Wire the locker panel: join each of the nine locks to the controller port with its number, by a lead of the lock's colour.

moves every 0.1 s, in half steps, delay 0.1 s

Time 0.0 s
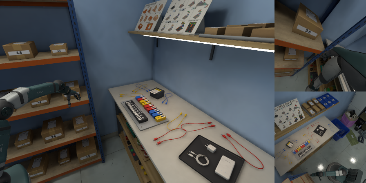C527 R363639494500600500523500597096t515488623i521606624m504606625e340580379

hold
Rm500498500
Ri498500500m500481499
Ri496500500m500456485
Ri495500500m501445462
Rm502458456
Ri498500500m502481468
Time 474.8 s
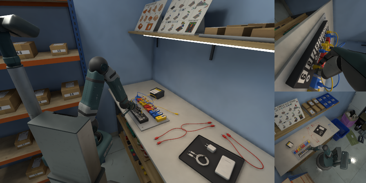C527 R503665487568573502492505600000t515537624i517559625m507543569e447544427

R501512497m500500497
R501514494
R501518494t505525489m500500497
R501520494
R503520493
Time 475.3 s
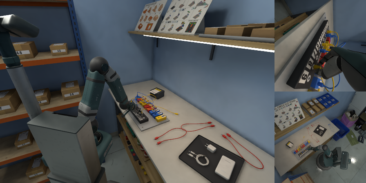C527 R503666487569573502492505600000t513538623i517559625m507544565e448545428

Rt505525489m500501499
hold
hold
R503510498t503513496i502485495
R502502499t501500500i500499500m500499500
R502500499t500498500i500502500
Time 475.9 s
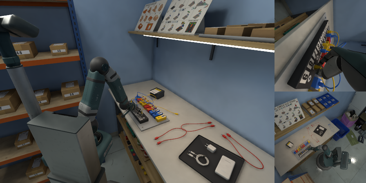C527 R503667487568573502492505600000t512538623i517560626m507544563e448545428

R502500499t500496500i500504500
Rt501492500i500505499m500500502
R500498500t502492500i499506499m500500506
R497492499i499502500m499500508
R493484500500498500500
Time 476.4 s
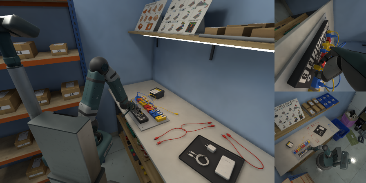C527 R503666487568573501492506600009t513530624i516566625m507543566e447545427

R486470500t501499501m500500505
R478458499500496500500t501500501m500500502
R476444499500496500500m500500502
R477436501500496500500
R480438498500496500500
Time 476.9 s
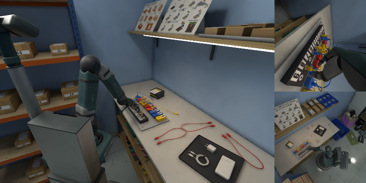C527 R499657487568573503489506599012t515528624i516566626m506543573e439541418

R483446499500496500500
R488462500
R494476502m500500501
hold
hold
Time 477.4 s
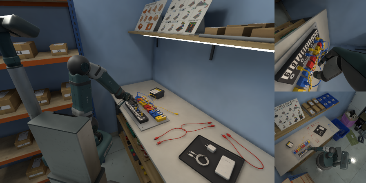C527 R495644487568573505487505599012t515528625i516566626m506543574e430538406

R500500500
hold
R503500501t500497500i499503500
R511500503498502501500
R524500504499506503500
R545500507500512504500i500501500
R566500511502518506500
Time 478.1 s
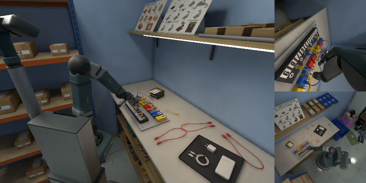C527 R496644487567574504488506599015t515526625i515568626m506543574e431538407

R587498514503522508500
R599498515502524511500
R605498517502524511500
R607500516504524510500
R606500514504522510500
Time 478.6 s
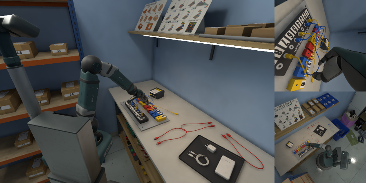C527 R520644491560580492508504600016t515525625i515569626m506543574e443541418

R606498514504522510500
R608498514505522508500
R607498516505520508500
R606498514505518508500
R606500514505518508500
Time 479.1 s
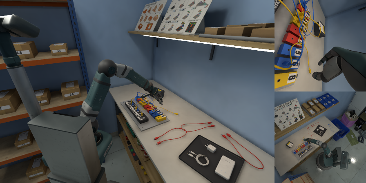C527 R548644495549586484528502596016t515525625i515569626m506543574e460550428

R601506514505518508500
R596514513505516508500
R583530512504514507500
R567548510503512505500
R546560506504508502500
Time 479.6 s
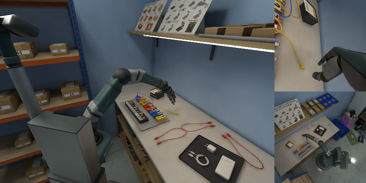C527 R574647499538590480543502590016t515525625i515569626m506543574e477565436

R531564504504506502500
R518562503503504501500
R511560503501504502500
R506546501501502502500
R504528502
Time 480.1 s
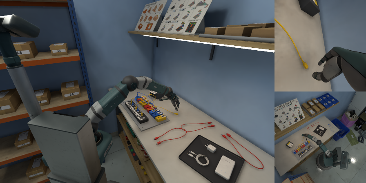C527 R582663500534592480548501588016t515525625i515569626m506543574e486577440

R503512501
R500504500
hold
hold
R497508507
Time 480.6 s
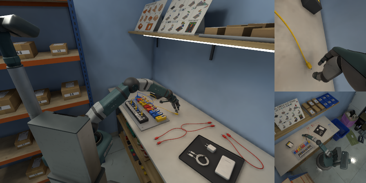C527 R583668500534592480549501587016t515525625i515569626m506543574e488579441

R495518510
R494532513500498500500
R493540516
R495536510500498500500
R498526504
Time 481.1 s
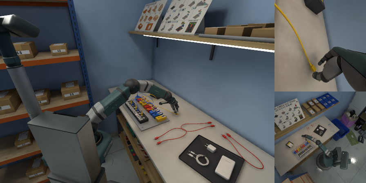C527 R582675503534592480548501588016t515525625i515569626m506543574e489583443

R498512501
hold
hold
hold
Rt500506500i500494500
hold
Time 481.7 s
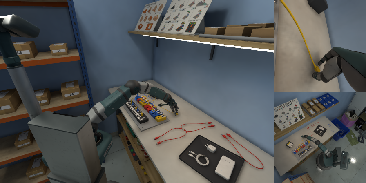C527 R582678503534592481547501588016t515525625i515569626m506543574e489585443

Rt500506500i500494500
Rt500505500i500494500
Rt500505500i500494500
Rt500505500i501494500
Rt500505500i501493500
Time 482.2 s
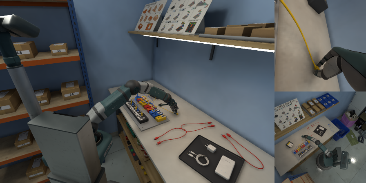C527 R582678503534592481547501588003t515534625i515560626m506543574e489585443

Rt500505498i501493498m500500499
Rt501511496i502488495m500500497
Rt502516494i503484493
Rm500500497
R500500500t502517494i503484494m500500497
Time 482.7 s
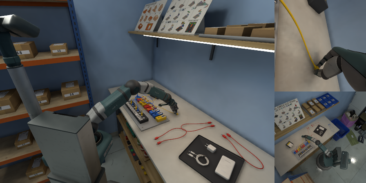C527 R582678503534592481547501588001t515535624i516557626m506543572e489585443

Rm500500497
Rm500500497
hold
R500496500m500500497
R500486500
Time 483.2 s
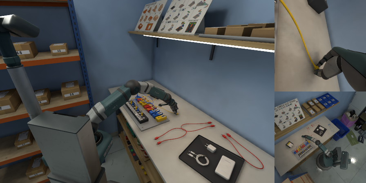C527 R582678503534592481547501588000t515535624i517557626m506543568e489585443

R497466495501502502500m500500497
R493444488507508503500
R486430478512516504500
R480426468517522508500t503516495m500501498
R478426464520526509500
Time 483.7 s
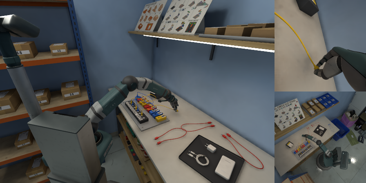C527 R579665500530594484555497584000t515535624i517557626m506543564e486577440

R477426463520528509500
R475428461520528509500
R475428461520528509500
R474428462520526509500
R472428463520526509500
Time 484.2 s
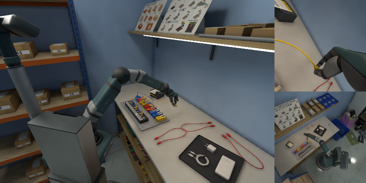C527 R573647491521598495573488567001t515535624i517557626m506544563e475560431

R467428462523526509500
R459430462523526509500
R452432464523526509500
R445432466523524509500
R438436466523524509500t504517495m500501500
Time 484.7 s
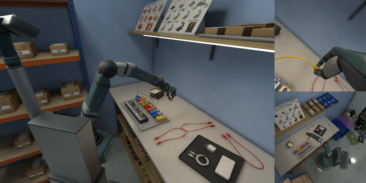C527 R560626481513598514589482541001t515535624i517557626m506544563e460547420

R433442469524524508500
R436454474525522510500
R445472480525522510500
R458496486525522510500
R472522496525520510500
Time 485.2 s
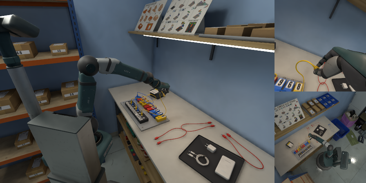C527 R544614475511593535597483516001t516535625i517557626m506545563e440539409

R483544503525520510500
R492560510526520512500
R496568512526520512500
R496570512525520510500
R496572509525520510500
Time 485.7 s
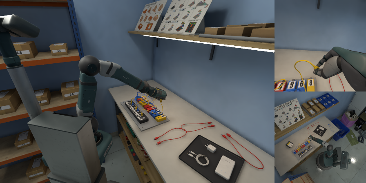C527 R540628477511583554599492493001t516535625i517557626m506545563e441540410

R496572509525518510500
R497572507523516509500
R496570505519514507500
R498560504515510505500
R498542501509506504500
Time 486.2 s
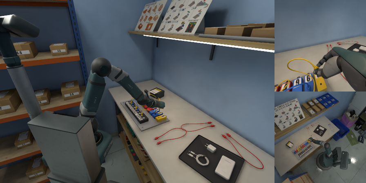C527 R539645479513572568598502479001t516535625i517557626m506545563e453544417

R500522500
R500508500
R500502500500500500500
hold
hold
R500510500503502498500
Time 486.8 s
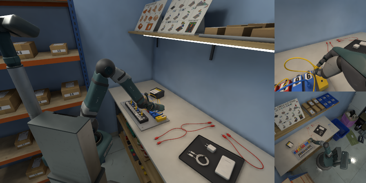C527 R539651480514569571597505476001t516535625i517557626m506545563e457546420

R501522502507502496500
R501536502507502496500t504516494i501485494
R498544501507502496500
R498538501
R500526500
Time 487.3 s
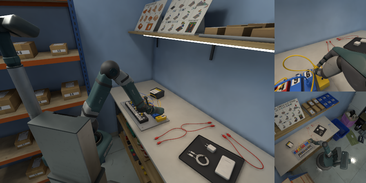C527 R539658480517565574597503475001t518535625i516558626m506545563e463550423

R500514500t500515495
hold
hold
hold
hold
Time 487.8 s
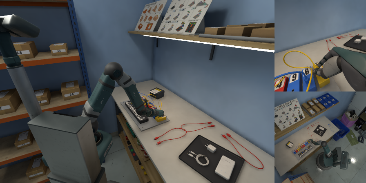C527 R539662480518565574597503474001t518536625i516558626m506545563e466552425

R504504500t500516494i503484494
R508510497500502500500t499517494i503483494
R505510497i503482493
R501508497
R498508497
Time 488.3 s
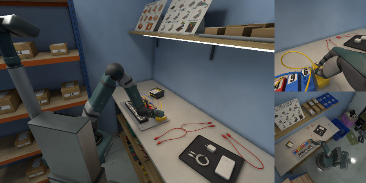C527 R540663480518565574596503474001t517536624i516558626m506545563e467553426

R498508497
R498508497
R498506497
R495504496498498497500
R494504494496496493500
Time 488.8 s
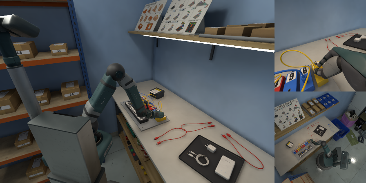C527 R540665479518565574596503474001t517536624i516558626m506545563e468554426

R496504493493494493500
R496502493493494493500
R493502493493496493500
R493502493493496493500t498517494
R496500493493494493500
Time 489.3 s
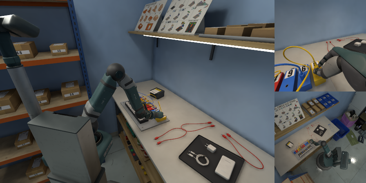C527 R539665478520567571597494478001t518536625i516558626m506545563e469554426

R497502495493496493500
R497502492497498495500
R499502491
R497502492
hold
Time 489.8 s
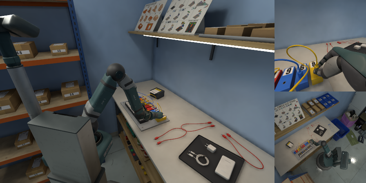C527 R538665476522569569597489481001t518536625i516558626m506545563e469554426

R496500500t497517494
R496500505
R502500506
R506502506
Rt502517494
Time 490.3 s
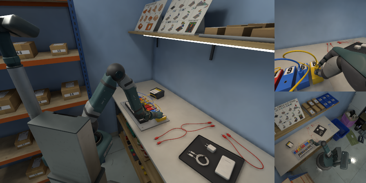C527 R538665476521569569598489481001t514536624i516558626m506545563e469554426

hold
hold
Rt503524490i505474489
R503502501t503527488i506472486
Rt503528488i506471486
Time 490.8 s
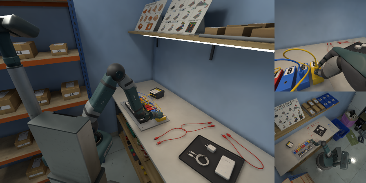C527 R538665477521569570598489481001t515536624i516557626m506545563e469554426

R501502502
R501506502
R501508502499500498500
R501510502
R501514502
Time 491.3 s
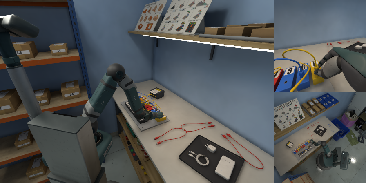C527 R538665477521569570598488481000t515536624i516557626m506545563e469554426

R500514500
R500514500
R501516502
R501516502
hold
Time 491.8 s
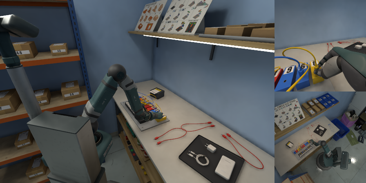C527 R538667477522568570597488481000t516536624i516557626m506545563e470555427

hold
R501508502t501514495i503485494
R500502500t499500500i500499500
R500500500t500498500i500502500
R501498502t500496500i499503500
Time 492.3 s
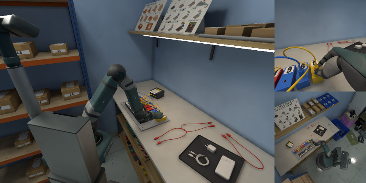C527 R538667477522569570598488481002t516535624i516559626m506545563e470555427

Rt500492500i499508499m500500502
R500498500t500492500i499508499m500498506
R498490494t500496500i500505500m500499504
R496480490500502500500i500501500m500499507
R494466483t500501500i500499500m500500505
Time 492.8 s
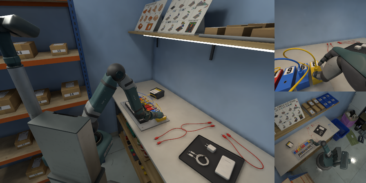C527 R538665476522569569598488481014t516527624i515567626m507544568e469554426

R493450478500504500500m500500505
R492432476500504500500
R492422476500504500500m500500502
R494424480
R496432486500502500500
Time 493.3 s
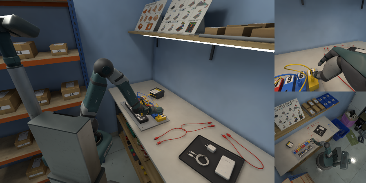C527 R536648470524569569597488478012t516528625i515566625m507544573e455545417

R496452490
R498470494
hold
R500496500500500500500
R500500500
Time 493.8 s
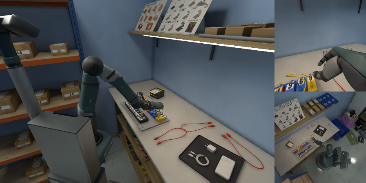C527 R535639468525569568597488477012t516528625i515566625m507544574e445541411

hold
R500500500
R500492500e500492500
R500478500e500478500
R500464500e500464500
R500454500e496458498
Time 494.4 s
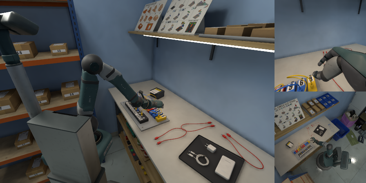C527 R535635468525569568597488477012t516528625i515566625m507544574e444538411

R500448500e492456495
R500454500e496458498
R500460500e500460500
R500460500e500460500
R500458500e500458500
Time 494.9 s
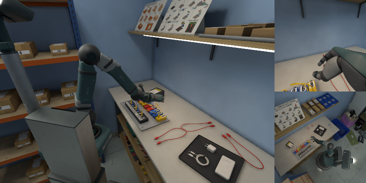C527 R535624468525569568597488477012t516528625i515566625m507544574e443527410

R500458500e500458500
R501462502e503460501
R500466500e504462502
R500474500e510464505
R500488500e510478505
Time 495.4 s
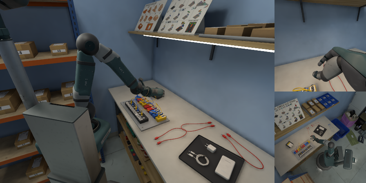C527 R535612468525569568597488477012t516528625i515566625m507544574e444516410

hold
hold
hold
hold
R503504493501502502500t500497500i500502500
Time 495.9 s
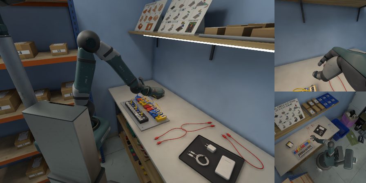C527 R535612468525569568597488477012t516528625i515566625m507544574e445513411

R504512483501506502500
R506526468504510502500i500502500
R510538451507514503500
R513550438508520502500
R515558427510522501500
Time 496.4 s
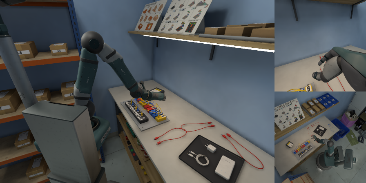C527 R537618460529567569594491468016t515525625i515568625m507544574e449514411

R514560420510524501500
R512560417510526501500
R509560414510526501500
R504560412510526501500
R500560410510526501500
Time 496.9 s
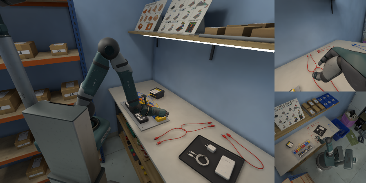C527 R540634439544560567585497447016t515525625i515569625m507544574e466521412

R497562412510526501500
R495566421509524499500
R491568430509522499500
R486570445507518500500
R484570456504514500500
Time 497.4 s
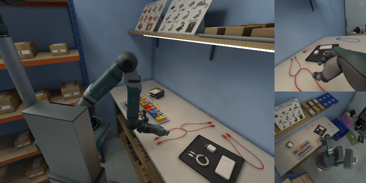C527 R539652418558554561571502430016t515525625i515569625m507544574e486535406

R479566466504510500500
R476562477504508500500
R479546485
R483530492500502500500
R491514496
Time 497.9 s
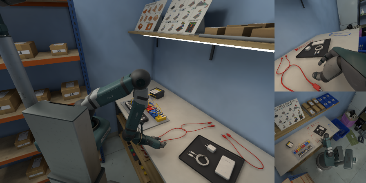C527 R534667412563552558566505425016t515525625i515569625m507544574e501555402

hold
hold
R499504506500498500500
R497508514500496500500
R494516528500492500500
R493524538500490500500
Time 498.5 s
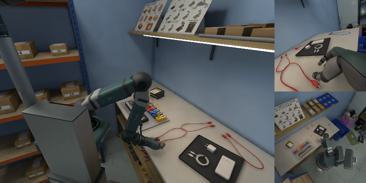C527 R533670413562552559567504426016t515525625i515569625m507544574e503558403

R492532533500492500500
R496534524502494499500
R497528514
R499520506500498500500
R498510501
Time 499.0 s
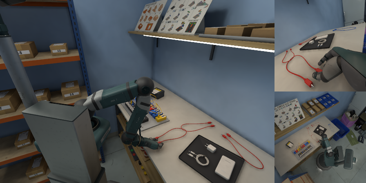C527 R531677420558551563571505430016t515525625i515569625m507544574e506568408

R500504500
hold
hold
Rt500506500i500495500
hold
Rt500506500i500495500
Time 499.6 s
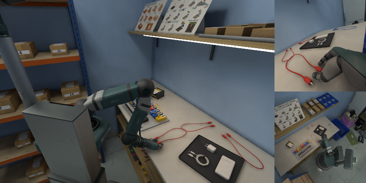C527 R531679420558552563572505430016t515525625i515568625m507544574e507569409

Rt499505500i500495500
Rt499505500i500495500
Rt500505500i501494500
Rt500505500
Rt501505498i501494498
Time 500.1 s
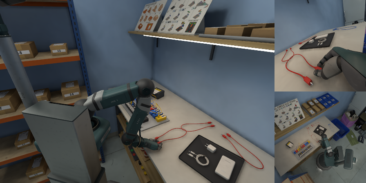C527 R531679420558552563572505430003t515534625i516561626m507544574e507569409

Rt501511496i501489496m500500497
Rt502515494i503484494
Ri503485494m500500497
Rt502515495i503484494m500500497
Rm500500497
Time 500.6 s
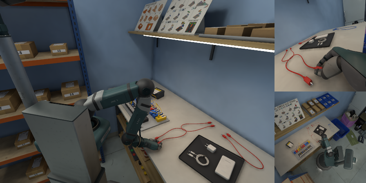C527 R531679420558552563572505430000t515536624i517559626m507544571e507569409

Rm500500497
hold
Ri501484494m500500497
R500498500497498502500
R500498500493496504500
